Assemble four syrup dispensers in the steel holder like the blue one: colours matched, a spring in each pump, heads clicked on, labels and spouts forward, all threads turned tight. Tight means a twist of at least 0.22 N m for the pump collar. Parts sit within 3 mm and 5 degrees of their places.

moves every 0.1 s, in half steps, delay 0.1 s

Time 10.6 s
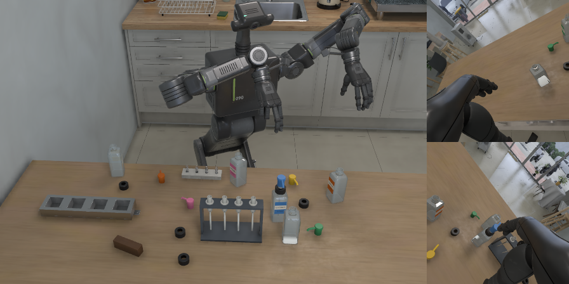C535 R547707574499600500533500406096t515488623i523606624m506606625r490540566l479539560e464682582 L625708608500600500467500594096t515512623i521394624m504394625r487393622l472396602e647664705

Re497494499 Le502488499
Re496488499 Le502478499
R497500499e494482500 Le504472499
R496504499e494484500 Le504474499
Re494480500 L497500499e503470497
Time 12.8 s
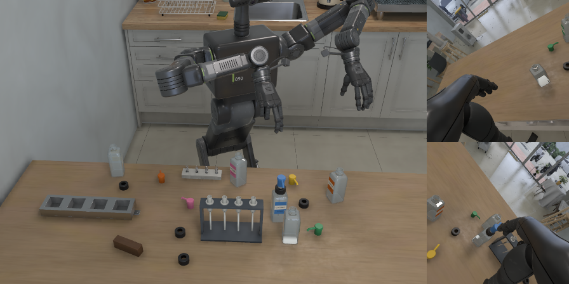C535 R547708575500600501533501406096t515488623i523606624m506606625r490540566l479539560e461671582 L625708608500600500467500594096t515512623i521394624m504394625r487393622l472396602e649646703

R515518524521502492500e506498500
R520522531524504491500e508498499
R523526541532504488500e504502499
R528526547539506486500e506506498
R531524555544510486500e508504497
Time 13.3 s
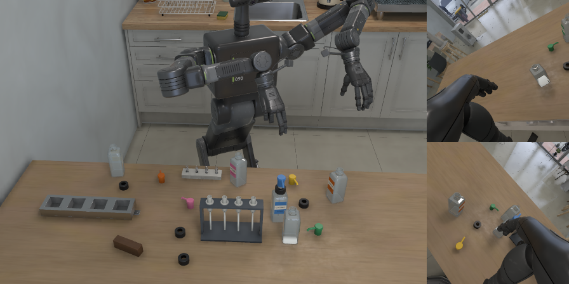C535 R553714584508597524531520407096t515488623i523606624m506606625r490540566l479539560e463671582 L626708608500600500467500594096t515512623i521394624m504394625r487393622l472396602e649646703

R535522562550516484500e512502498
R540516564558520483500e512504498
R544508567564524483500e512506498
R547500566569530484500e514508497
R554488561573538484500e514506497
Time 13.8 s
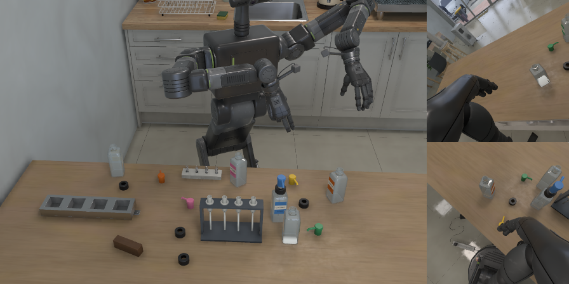C535 R565718602529570565522561424096t515488623i523606624m506606625r490540566l479539560e466672581 L626708608500600500467500594096t515512623i521394624m504394625r487393622l472396602e649646703

R558476549576544487500e514506497
R565466538581550490500e518506498
R573456520584554491500e520508497
R578446499586560492500e520508497
R583440476591564493500e525508497
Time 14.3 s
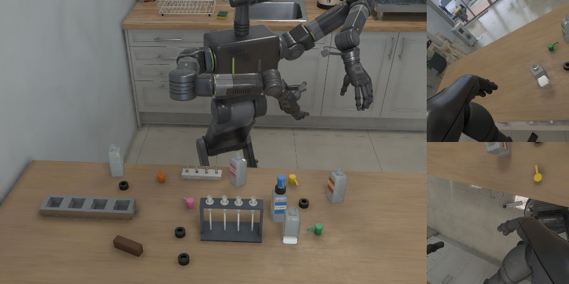C535 R588706612571505570507599486096t515488623i523606624m506606625r490540566l479539560e472674580 L626708608500600500467500594096t515512623i521394624m504394625r487393622l472396602e649646703

R585438452593568494500e529510498
R587434430596570495500e533512498
R582436410599570496500e536510500
R573444397600570495500e539508501
R565456385602572495500e541510502
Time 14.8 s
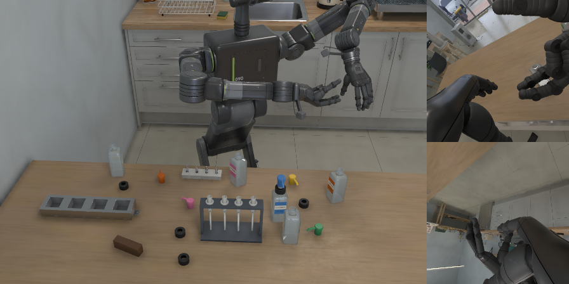C535 R609690593595469508522581554096t515488623i523606624m506606625r490540566l479539560e479676580 L626708608500600500467500594096t515512623i521394624m504394625r487393622l472396602e649646703

R553472383605570496500e544512503
R539488386603566497500
R526504390602566495500
R516522405600562495500e541514507
R507538421599560496500
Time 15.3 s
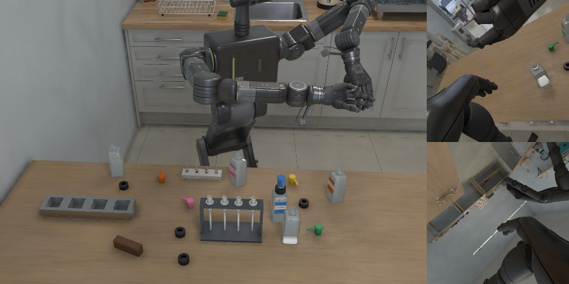C535 R621689557570505429571506570096t515488623i523606624m506606625r490540566l479539560e493678581 L626708608500600500467500594096t515512623i521394624m504394625r487393622l472396602e649646703

R500552436596558499500
R494562453592554501500
R487564471587552500500
R484564485582550502500
R482564498576548504500e532508512
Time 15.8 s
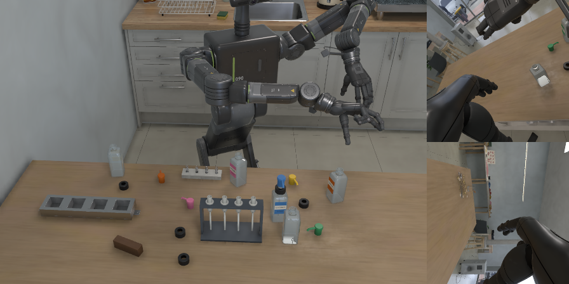C535 R618709545532568434594469513096t515488623i523606624m506606625r490540566l479539560e502682584 L626708608500600500467500594096t515512623i521394624m504394625r487393622l472396602e649646702

R480560509570544506500e534504511
R479556518563540509500e528506511
R479548525557536511500e528508511
R479542529551530511500e521508510
R481534528544526510500e518504508
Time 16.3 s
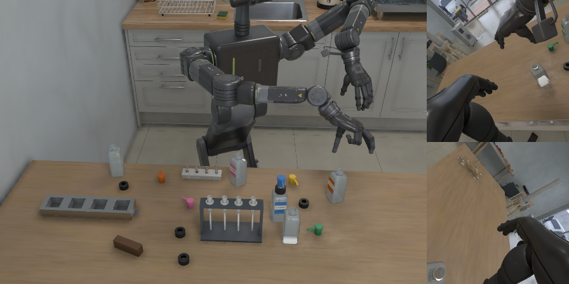C535 R613725552508597476592484464096t515488623i523606624m506606625r490540566l479539560e509683586 L626708608500600500467500594096t515512623i521394624m504394625r487393622l472396602e649646703

R484526525535522509500
R487516522526516508500
R488510519519512506500
R492506513512508504500
R495502508507504502500
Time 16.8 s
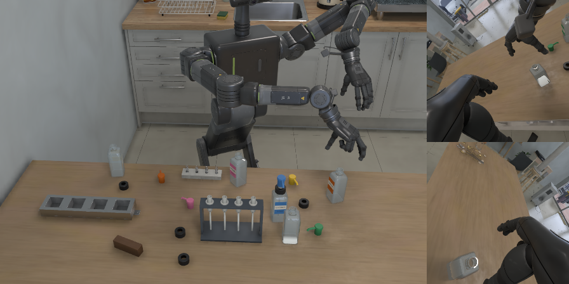C535 R610730557500600497586499450096t515488623i523606624m506606625r490540566l479539560e511684587 L626708608500600500467500594096t515512623i521394624m504394625r487393622l472396602e649646702

hold
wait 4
R494496502
R494494502
hold
hold
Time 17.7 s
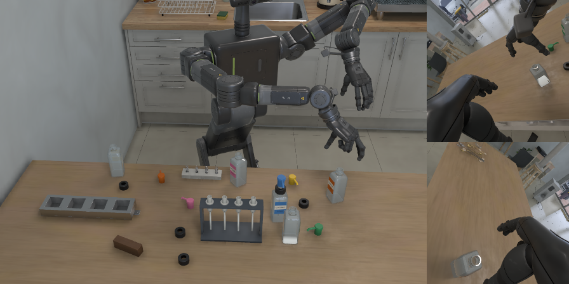C535 R609730558500600499586500449096t515488623i523606624m506606625r490540566l479539560e511685587 L626708608500600500467500594096t515512623i521394624m504394625r487393622l472396602e649646702

hold
R499508503t500505501i500492501m500495500
R499522504502500499500t500510501i500486501m500489500
R499548503t500511501i501486501m500488500
R498564501t500513500i501489500m500488500
R496562501t500512500i500489500m500488500
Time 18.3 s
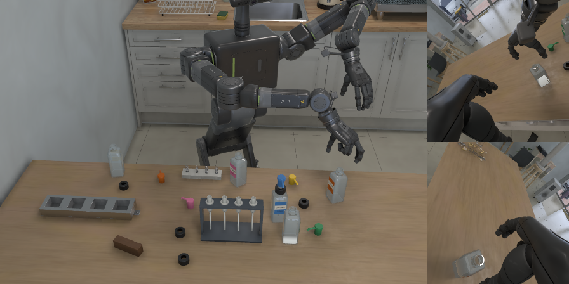C535 R610735558500600500586500449082t515497624i523592626m506597625r490540566l479539560e511688587 L626708608500600500467500594096t515512623i521394624m504394625r487393622l472396602e649646702

R496544501t500512500i500489500m500488500e503518501
R497522503t500512500i500496500m500488500
R497504503t500505500i500495500m500495500
Rt500503500m500496500
Rt500502500i500498500l500500499
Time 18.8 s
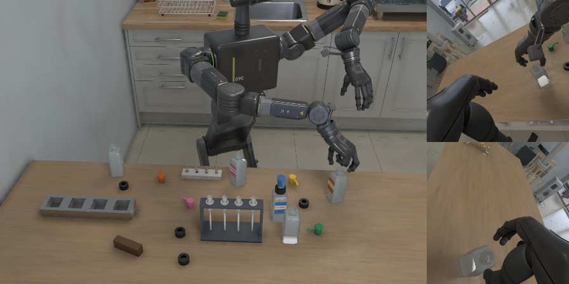C535 R610746559500600500586500449050t515514624i524579626m506580625r490540566l479539560e511692587 L626708608500600500467500594096t515512623i521394624m504394625r487393622l472396602e649646702

R498498501t500501500i500498500m500498500
R498506501t500504500i500495500m500495500
R499516503t500504500m500495500
R496524501t500505500i500494500m500495500
R496524501t500504500i500494500m500495500
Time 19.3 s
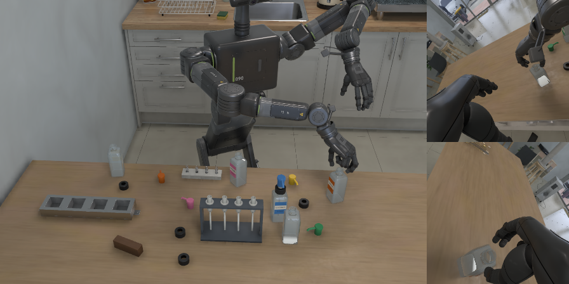C535 R610748558500600500586500449042t515517624i524574626m506575625r490540566l479539559e511694587 L626708608500600500467500594096t515512623i521394624m504394625r487393622l472396602e649646702

R496520501t500504500i500494500m500495500
R498516501t500504500i500494500m500495500
R498508501t500504500i500494500m500495500
Rt500504500i500494500m500495500
Rt500505500i500494500m500495500
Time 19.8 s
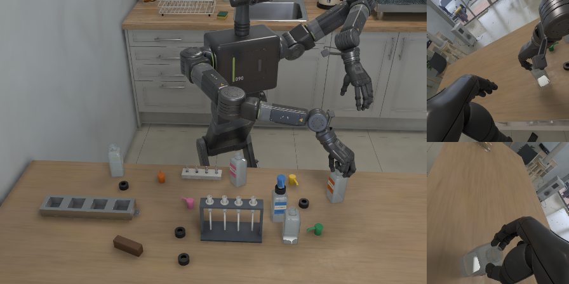C535 R610753558500600500586500449028t515523624i524565626m506567625r490540566l479539559e512697588 L626708608500600500467500594096t515512623i521394624m504394625r487393622l472396602e649646702

R496498501t500505500i500498500m500495500
Rt499500500m500495500
Rm500495500
Rt500506499i499494499m500498499
Rt501514497i499493498m500497498r500501498l500501498
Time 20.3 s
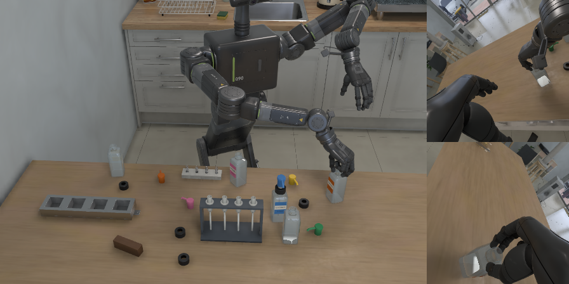C535 R610753558500600500586500449023t515524625i524562626m506560626r490540566l479539559e512697588 L626708608500600500467500594096t515512623i521394624m504394625r487393622l472396602e649646702

Rt502519495i499491497m500495497r500500497l501500497
Rr500500497l501500497
Rm500494497r500500497l501500498
Ri498491497r500500497l500500498
Rr500500497l500500498
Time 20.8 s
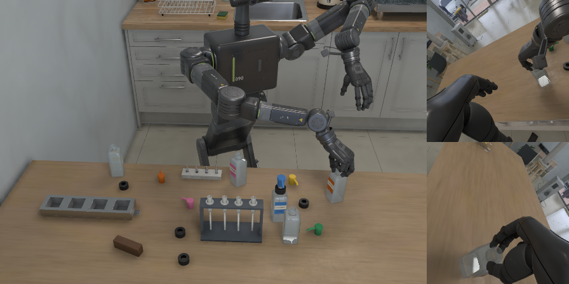C535 R610753558500600500586500449020t515527624i525562626m506561625r490540562l479539556e512697588 L625708608500600500467500594096t515512623i521394624m504394625r487393622l472396602e649646702

R496494501
R490474502r500501497l500501498
R481454501499504498500
R460452500499510498500
R434462500497516499500r500501498l500501498e439468473
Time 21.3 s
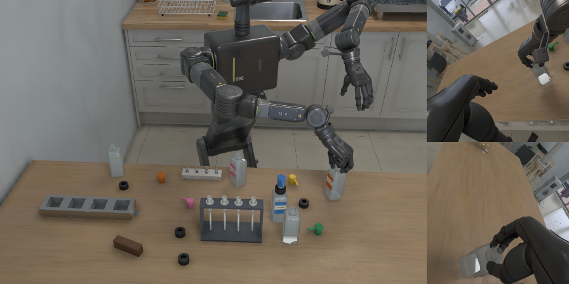C535 R606746558501600500584499446020t515527624i524562626m506561625r490541558l479540553e506693585 L626708608500600500467500594096t515512623i521394624m504394625r487393622l472396602e649646702

R404476499497524499500e413466470
R382486498499530496500
R369490497499534496500r499501499l500501499
R365496498499534498500
R365494498497534499500e390490495
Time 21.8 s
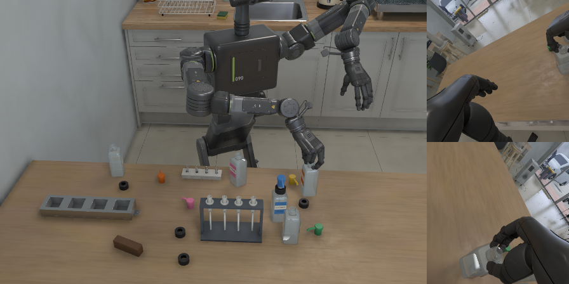C535 R579743557503600497569496428020t515527624i524562626m506561625r490542556l478542551e484688579 L625708608500600500467500594096t515512623i521394624m504394625r487393622l472396602e649646702

R367494497497534499500e393488505
R364492496497534499500e390492512
R363492497497534499500e390494521
R365494498497534499500e395498527
R365494498496536499500e400498534
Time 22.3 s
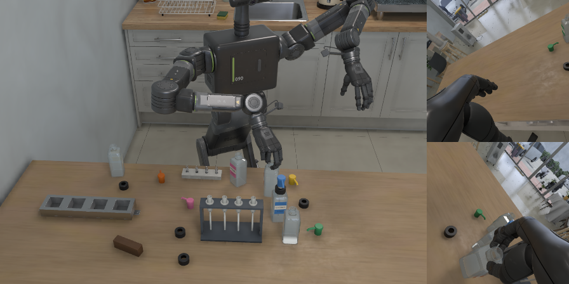C535 R544741556504600493543492410020t515527624i524562626m506561625r490542556l478542551e454686581 L626708608500600500467500594096t515512623i521394624m504394625r487393622l472396602e649646703

R364494496496536501500
R366494495498534501500
R364492496498534501500
R365494498496536501500e410504563
R367494497496536501500e416504569
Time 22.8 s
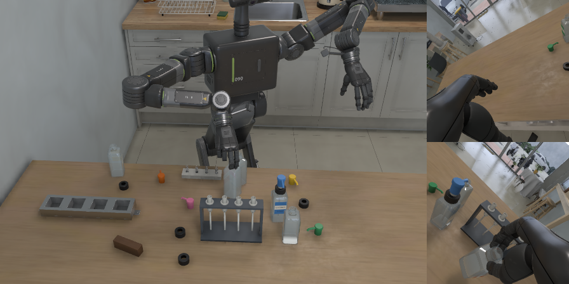C535 R509740555503599489513489401020t515527624i524562626m506561625r490542556l478542551e428687594 L625708608500600500467500594096t515512623i521394624m504394625r487393622l472396602e649646703

R367494497496534501500e421506576
R369494497496534501500e428510582
R369492497496534501500e435508583
R370494498496534501500
R369492497494534502500
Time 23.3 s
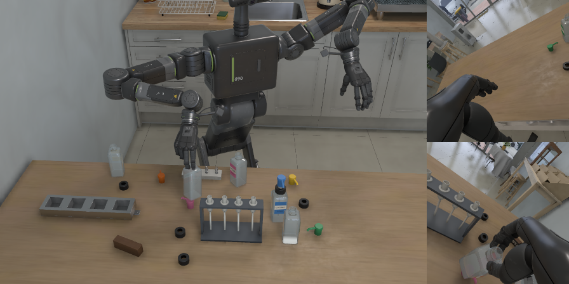C535 R473738554498599485481485403020t515527624i524562626m506561625r490542556l478542551e407689614 L625708608500600500467500594096t515512623i521394624m504394625r487393622l472396602e649646703

R371494496494534502500
R371494496497534503500
R370492494497536503500
R372492493497536503500e481510564
R371492496497534503500e487514558
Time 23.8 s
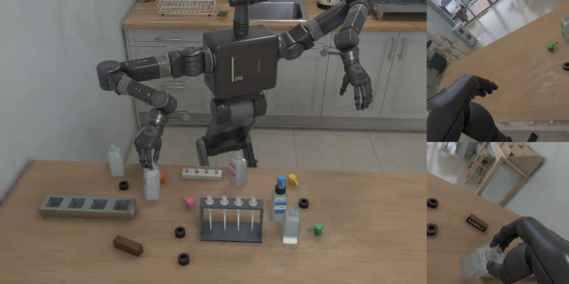C535 R438737553492598483452481415020t515527624i524562626m506561625r490542556l478542551e397691636 L625708608500600500467500594096t515512623i521394624m504394625r487393622l472396602e649646703

R371492496497534503500t503516496i498490497r500501500
R375492495495534504500
R379496495497532503500
R396498495497528503500
R418504496497524503500
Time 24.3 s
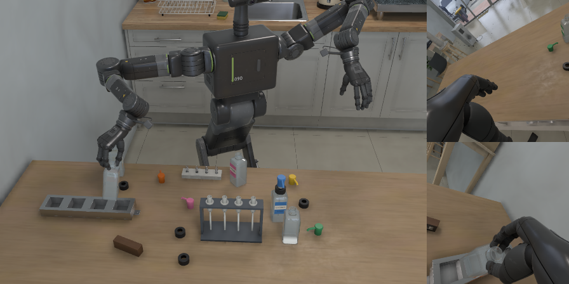C535 R401736552484597484427477435020t516527624i524562626m506561625r490543556l478542551e394693648 L625708608500600500467500594096t515512623i521394624m504394625r487393622l472396602e649646703

R450516497499516503500
R474526499499508503500
R491520499
hold
hold
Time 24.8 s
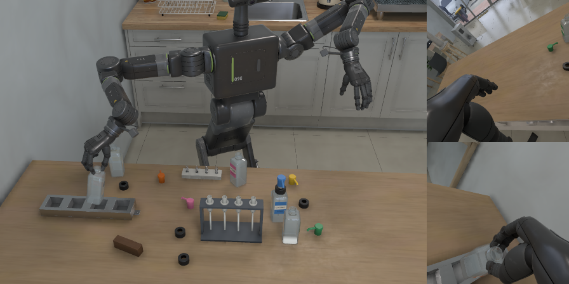C535 R393740552482597484423476441020t516527624i524562626m506561625r490543556l478542551e394692649 L625708608500600500467500594096t515512623i521394624m504394625r487393622l472396602e649646703

hold
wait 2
R508498497
R509498497t501516496
hold
hold
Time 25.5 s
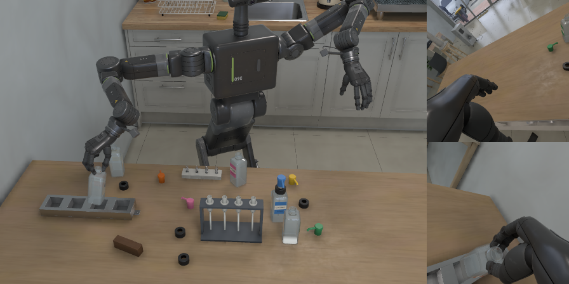C535 R394740551482597484423476441020t516527624i524562626m506561625r490543556l478542551e394692648 L625708608500600500467500594096t515512623i521394624m504394625r487393622l472396602e649646703

hold
R502508499498496501500
R503518497498492501500e501508508
R504520499498494501500
R504514499
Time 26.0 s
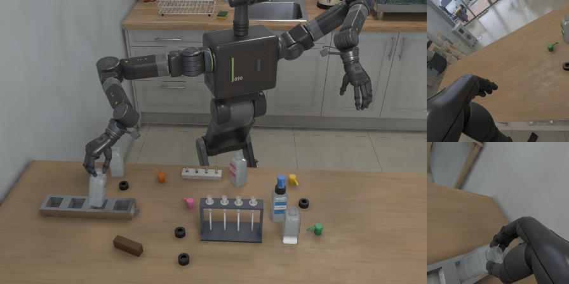C535 R394743551482597483425475439020t516527624i524562626m506561625r490543556l478542551e394693649 L625708608500600500467500594096t515512623i521394624m504394625r487393622l472396602e649646703

R508508504
R513502508
R517500511
R514500510502500499500
R503504501504500494500
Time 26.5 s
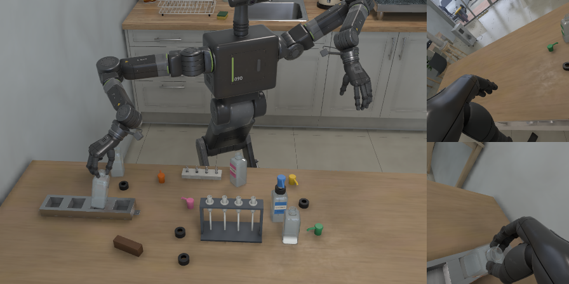C535 R396745553482597482425475439020t516526625i524562626m506561625r490543556l478542551e394693650 L625708608500600500467500594096t515512623i521394624m504394625r487393622l472396602e649646703

R494508494507500491500
R495506491505500492500
R501500496503500497500
Rt500516496m500495498
hold
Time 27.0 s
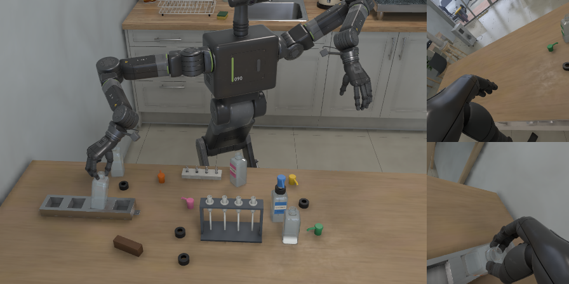C535 R395746552486598485424480438020t516526625i524562626m506561625r490543556l478542551e394693649 L625708608500600500467500594096t515512623i521394624m504394625r487393622l472396602e649646703

hold
hold
R490506489509500490500
R477512478515500482500
R473514474515500482500
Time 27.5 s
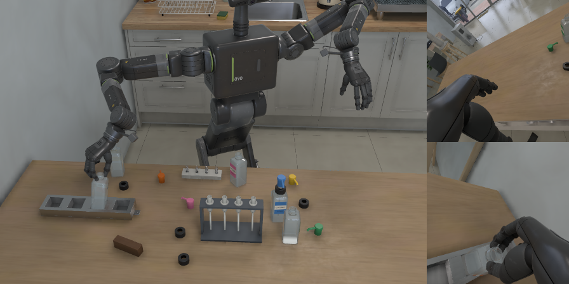C535 R394747551490599489423486437020t515526625i524562626m506561625r490543556l478542551e394693648 L625708608500600500467500594096t515512623i521394624m504394625r487393622l472396602e649646703

R475514477514500484500
R484512485509500490500
R493510492504500494500
hold
R500500500
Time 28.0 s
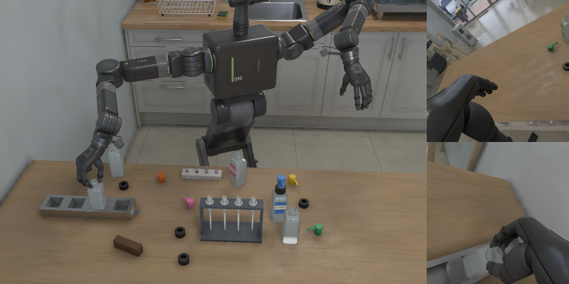C535 R389751547501600498423499437020t515526625i524562626m506561625r490543556l478542551e395692642 L625708608500600500467500594096t515512623i521394624m504394625r487393622l472396602e649646703

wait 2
Rt501512497i499493498m500496499
Rt500504499i500498499m500499499
Rt500499500i500501500m500501500
Rt500499500i500501500m500501500
Rt500498500i500502500m500502500
Rt500498500i500502500m500503500
Rt500495500i499507500m500507500r500499501l500499501
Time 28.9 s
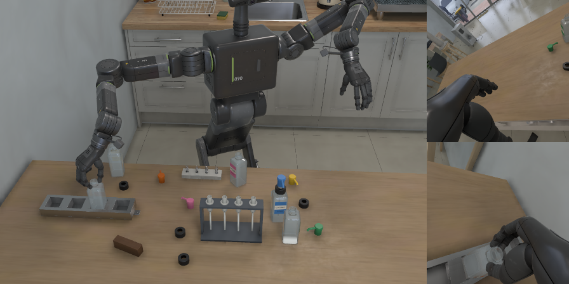C535 R389751547501600498423499437025t515524625i525564626m506564625r490543556l478542551e395692642 L625708608500600500467500594096t515512623i521394624m504394625r487393622l472396602e649646703

Rt500489499i500515499m500512500r500497503
Rt500488500i499517499m500512500r500498506l501498505
Rt500495500l501499503
Rt500501500i500502500m500503500l501499506
Ri500497500r500500502
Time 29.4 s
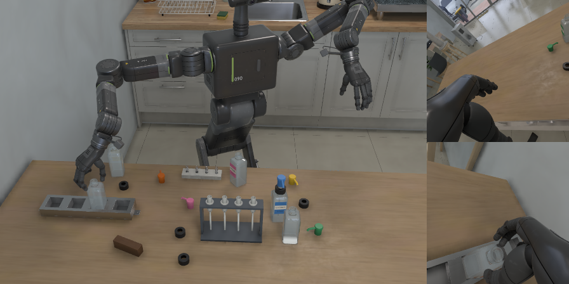C535 R389752547501600498423499437050t515514624i524581625m506577625r490540562l478540555e395692642 L625708608500600500467500594096t515512623i521394624m504394625r487393622l472396602e649646703

R502496499r500500502l500499504
R504494499i500498500r500500502l500500502
R504490499r500500502
R504472499r500500502
R508454499500498500500
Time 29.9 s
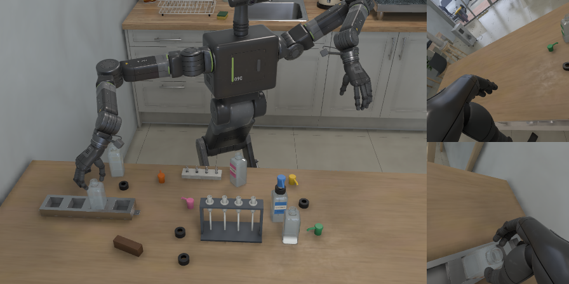C535 R389750546501600498423499437046t515516624i524578625m506577625r490540565l478539559e395692642 L625708608500600500467500594096t515512623i521394624m504394625r487393622l472396602e649646703

R524444496500496500500
R546450492500494500500
R575466483500490500500
R598484477503486501500
R616494473503484501500
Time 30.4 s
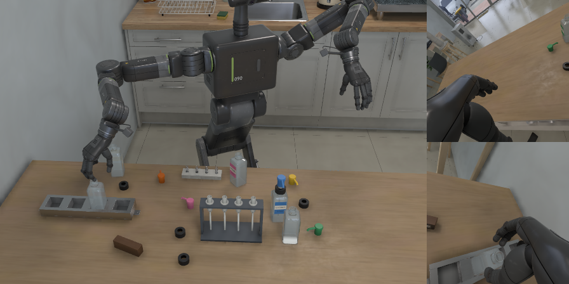C535 R404739543501600498428499431046t515516624i524578625m506577625r490540566l478539559e396691637 L625708608500600500467500594096t515512623i521394624m504394625r487393622l472396602e649646703

R628496471500482500500
R630496472500482500500
R630496472502482499500
R632494471502482499500e540486424 Le499500498
R632494471500482500500e547482423
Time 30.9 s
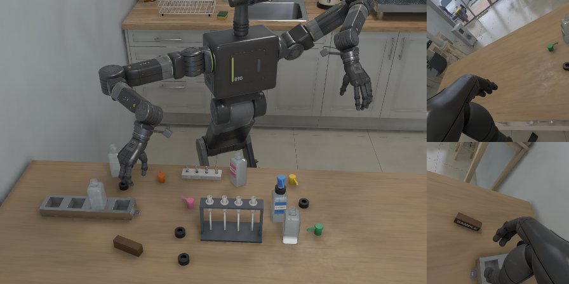C535 R434739536501600499439500421046t515516624i524578625m506577625r490540566l478539559e401690624 L625708608500600500467500594096t515512623i521394624m504394625r487393622l472396602e649646703

R628492471500482500500
R630496472500482500500
R630494472500482500500
R628494473500482500500
R630494472500482500500e578486433
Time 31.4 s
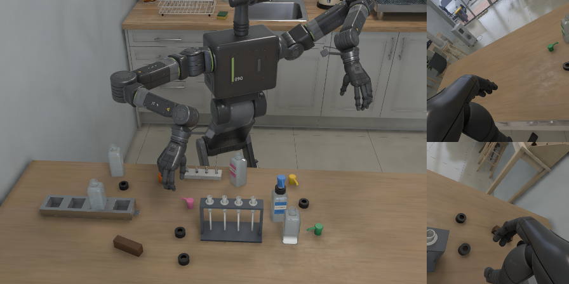C535 R469737529500600499453499412046t515516624i524578625m506577625r490540566l478539559e416686603 L625708608500600500467500594096t515512623i521394624m504394625r487393622l472396602e649646703

R626496473500482500500
R628494473500482500500
R628494473500482500500
R628494473500482500500e599496456
R626494473500482500500e605492462
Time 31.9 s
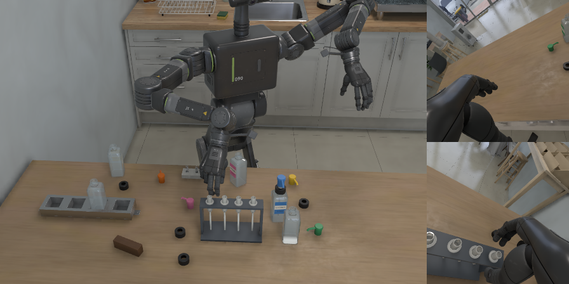C535 R504737521500600500468500405046t515516624i524578625m506577625r490540566l478539559e440685587 L625708608500600500467500594096t515512623i521394624m504394625r487393622l472396602e649646703

R625494474497482499500e604494471
R626494473497482499500
R629494474500482500500
R625492474500482500500
R616496475497482499500
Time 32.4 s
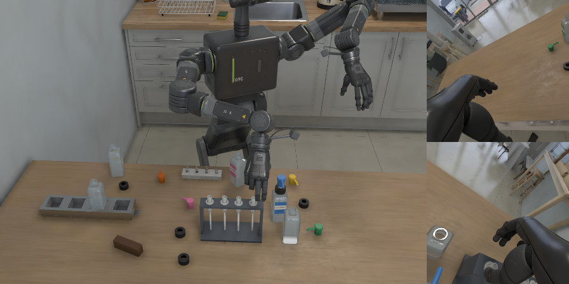C535 R541736513499600501486501401046t515516624i524578625m506577625r490540566l478539559e477685579 L625708608500600500467500594096t515512623i521394624m504394625r487393622l472396602e649647703

R604502477497484499500
R579516482499488498500
R552532490499492498500
R521542494e535522509
R503544497e515516505
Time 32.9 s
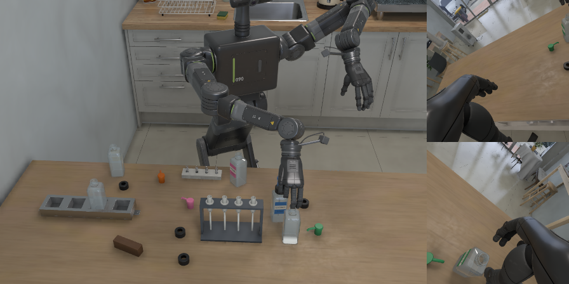C535 R561740509500600501496501400046t515516624i524578625m506577625r490540566l478539559e497689582 L626708608500600500467500594096t515512623i521394624m504394625r487393622l472396602e649647703

R495528498e503510503
Re503506501
hold
hold
hold
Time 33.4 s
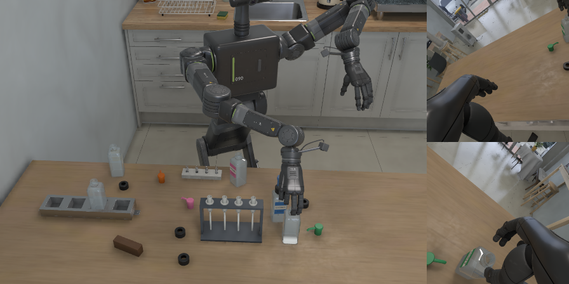C535 R561745508500600500495500400046t515516624i524578625m506577625r490540566l478539559e499691582 L626708608500600500467500594096t515512623i521394624m504394625r487393622l472396602e649646703

hold
R494498502
R491498503
R491498503
hold
hold
